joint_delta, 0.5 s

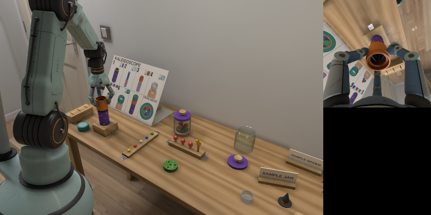R joints -28 12 116 -5 44 -89, 348 198 171, -1 1 -100, -51 86 1, 49, tips 0 -30 145, 29 18 146, -29 18 146. Torso joints 246. Base. Camera -307 -690 745, 68 54 -50, 61 -79 -2

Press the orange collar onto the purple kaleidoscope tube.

R500504503499492501485t500533483i457474469m543477470 B500500500
